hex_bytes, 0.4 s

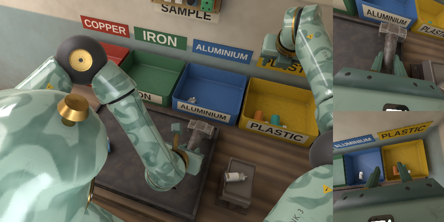R 318 458 568, 16 86 48, 96 -1 -30, 48. L 75 644 392, 37 65 66, 90 -8 -43, 30. Base. Camera 711, 0 76 65, 100 0 0

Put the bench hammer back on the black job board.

8008008008008008008F96EA79B9118FE88182AFFF800800800
